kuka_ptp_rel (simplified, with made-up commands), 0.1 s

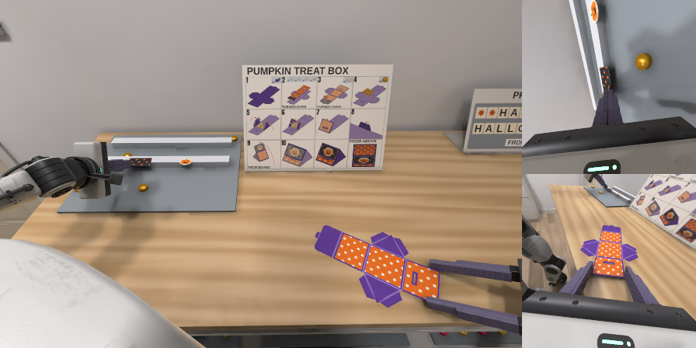R joints 28 30 -15 78 -89 90 -78, 491 -148 18, 0 85 -53, 100 0 0, 75. L joints 119 121 -136 110 23 -35 149, 394 658 41, 69 44 -57, -49 -30 -82, 0. Torso joints 356. Base. Head 31 43. Camera 141 43 500, 63 38 -68, 52 -86 0

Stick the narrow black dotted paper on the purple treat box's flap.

R: GRIP(70.3)
L: PTP_REL {A1 0.55, A2 -0.33, A3 -0.73, A4 0.63, A5 -2.06, A6 -1.88, A7 0.09}
